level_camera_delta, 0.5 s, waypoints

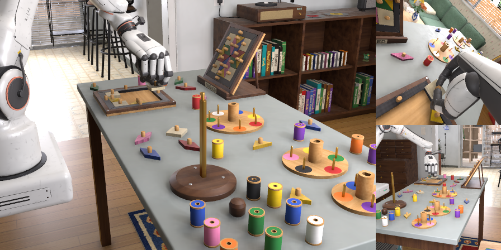R -114 416 1391, 5 100 -4, 80 -6 -60, 0, tips 24 51 154, 26 79 157, 9 64 89, -14 61 79, -31 59 72. Base. Camera 1246, -1 37 93, 100 1 0

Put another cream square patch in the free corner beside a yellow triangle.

R488533522500500501501t501505497i501494497m500500500r500500500l501500500 B500500500
